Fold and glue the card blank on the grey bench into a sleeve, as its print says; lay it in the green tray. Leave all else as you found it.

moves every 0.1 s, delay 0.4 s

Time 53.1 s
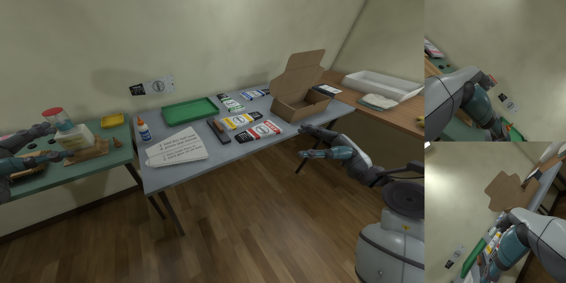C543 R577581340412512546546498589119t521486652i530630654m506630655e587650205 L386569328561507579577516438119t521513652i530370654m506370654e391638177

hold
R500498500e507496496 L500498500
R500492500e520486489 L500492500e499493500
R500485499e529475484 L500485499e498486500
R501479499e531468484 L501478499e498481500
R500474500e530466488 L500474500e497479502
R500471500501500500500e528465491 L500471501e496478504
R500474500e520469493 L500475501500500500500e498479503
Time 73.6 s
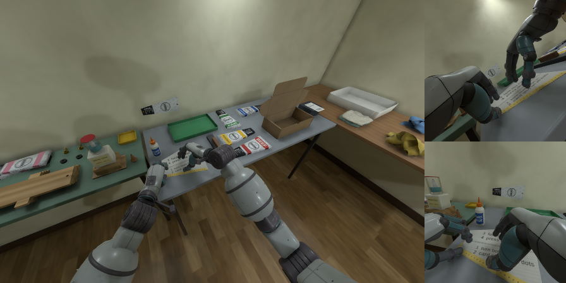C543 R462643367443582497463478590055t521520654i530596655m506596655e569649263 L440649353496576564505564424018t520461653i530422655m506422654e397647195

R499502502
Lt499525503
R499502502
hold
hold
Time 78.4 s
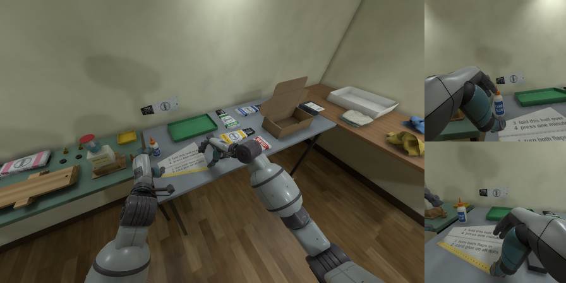C543 R493638371441581501469476592075t514509653i530604655m506604655e592645258 L435625353507565576559559445069t522487653i530398655m506397654e424655195

R547492495506513506500 L481513502508484478500e511502505
R547492495506513507500 L488519515508484478500e514504518
R545492496505512506500 L494525525508484479500e515505529
R540494496505510505500 L499528528507485481500e514505533
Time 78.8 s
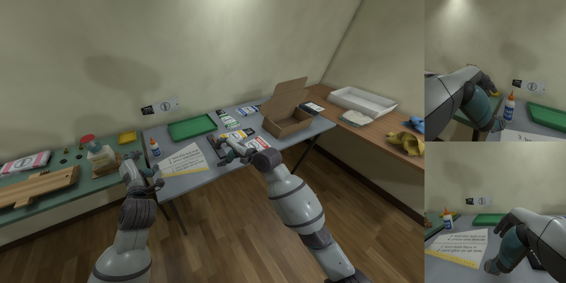C543 R511633370436575518487466593074t521510654i530605655m506605655e599646241 L425624350507553584585542467069t522487653i530397655m506397654e427655192

R531495497504508504500 L500525527506487483500e511503532
R520498498502506503500 L500520521504489486500e508502527
L500515516503492490500e505501521
R501501500 L500509510502495494500e503501513
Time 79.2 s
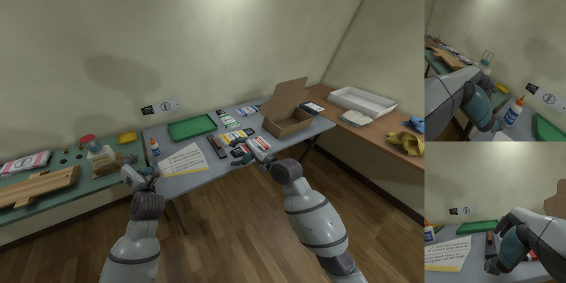C543 R529629368434567535505458591074t521510654i530605655m506605655e601647226 L421633358502542591598516490069t522487653i530397655m506397654e432657201

L500504505501498497500e501500506
hold
hold
hold
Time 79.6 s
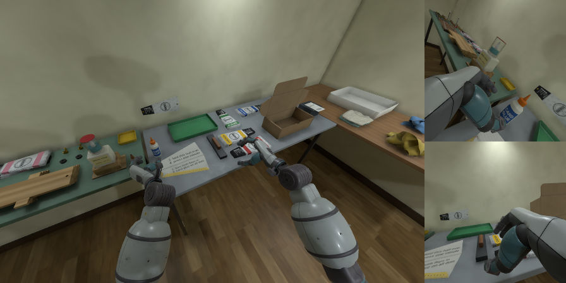C543 R535628368435565539511456589074t521510654i530605655m506605655e600647221 L421639366497537593600501503069t522487653i530397655m506397654e435658210

hold
R500500500
R500499499 L500500498
hold
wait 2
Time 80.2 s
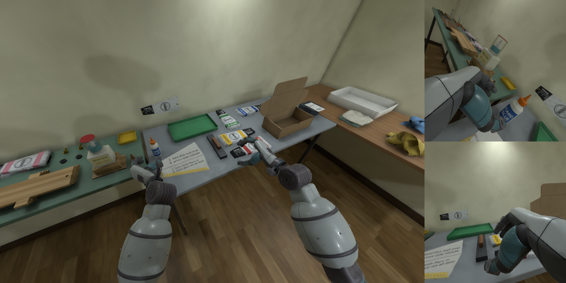C543 R534628368435565539511457589074t521510654i530605655m506605655e600647221 L421639366497537593600500503069t522487653i530397655m506397654e435658210

L501502511t500497500i500502500m500502500e488499512
L501505522t500493500i500505500m500505500e476497523
L501506528m500505500e471495529
L501507527t499500500i500500499m500501500e472494529
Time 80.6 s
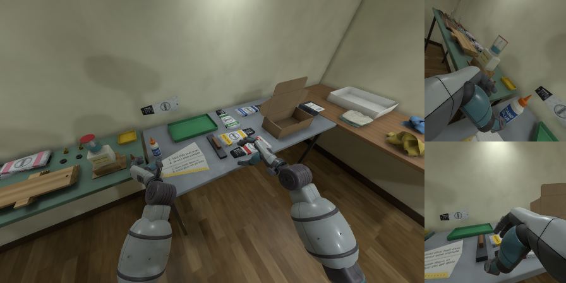C543 R534628368435565539511457589074t521510654i530605655m506605655e600647221 L421639365497538593600500503069t522487653i530397655m506397654e435658210

L501506526t500497500i500502500m500501500e472493529
L500505526t499500500m500502500e474492528
L500505525t500498500i500502500m500501500e485493525
L500505523t500494500i500504500m500503500
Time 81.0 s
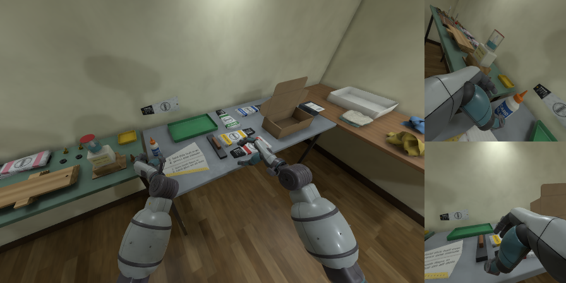C543 R534628368435565539511457589074t521510654i530605655m506605655e600647221 L422641375497537593600500503059t522481653i530402654m506401655e425656220

L501504514t500499500i500501500m500501500
L501501505500501500500t500501500
hold
Lt500499500i500502500m500502500
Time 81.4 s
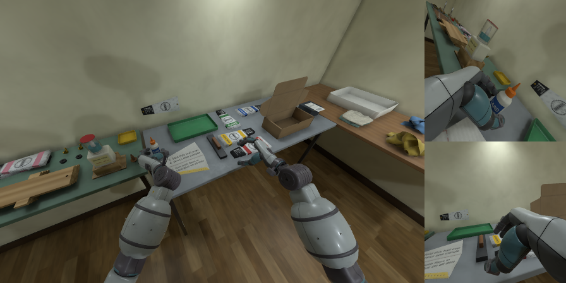C543 R534628368435565539511457589074t521510654i530605655m506605655e600647221 L422644385497537593600500504055t521479653i530404654m506403655e419653231

Lt500495500i500505500m500505500
Lm500505500
Lt500496500i500505500m500505500
Lt500496500i500505500m500505500
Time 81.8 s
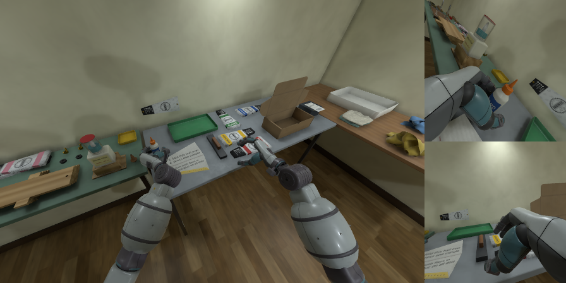C543 R534628368435565539511457589074t521510654i530605655m506605655e600647221 L422644387497537593600500503054t521480653i530405655m506404655e420653232

Lt500496500i500505500m500505500
Lt500496500i500505500m500505500
Lt500501500i500505500m500502500
Lt500498500i500501500
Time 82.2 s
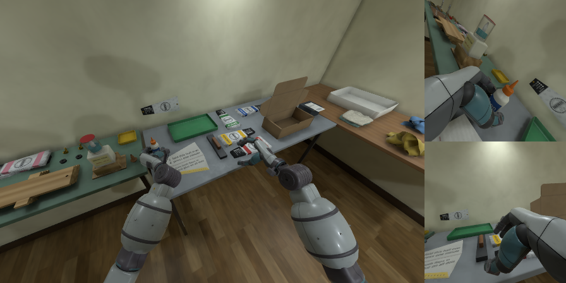C543 R534628368435565539511457589074t521510654i530605655m506605655e600647221 L422644386497537593600500503042t522474653i530411655m506411655e420653232

Lt500492498i500503499m500501499
Lt501487498i500505499m500503499
hold
Lt501488498i500507499m500505499
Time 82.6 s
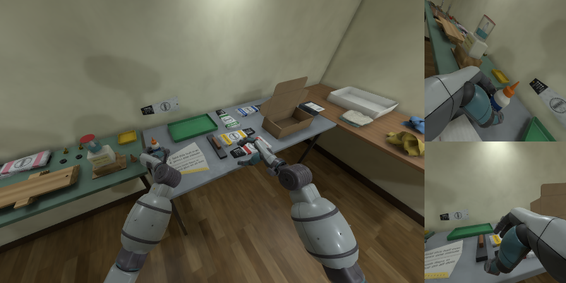C543 R534628368435565539511457589074t521510654i530605655m506605655e600647221 L422644386497537593600500503039t521474654i530415655m506414655e420653232

Li500508498m500506499
hold
hold
L500484496
L500468492499500500500e496499503
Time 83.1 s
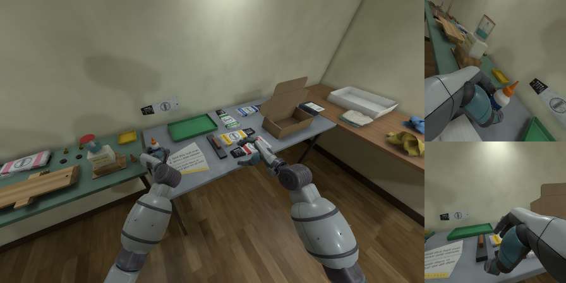C543 R534628368435565539511457589074t521510654i530605655m506605655e600647221 L422644386497537593600500503036t522471653i530415655m506414655e420653232

L500459489498501504500e489497505
L501462489496503509500e483495505
L501470492493506516500e476492503
L502478494491508521500e468489503
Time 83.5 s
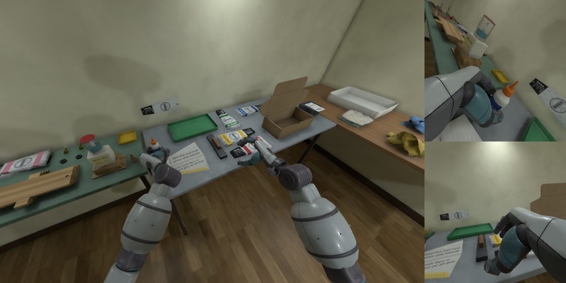C543 R534628367435565539511457589074t521510654i530605655m506605655e600647221 L422640385497537593600500503035t522471653i530416654m506414655e419653232

L503484495489509525500e462487502
L503484495488510527500e460485503
L503483495488511528500e459483503
L503484494489511527500e458480502
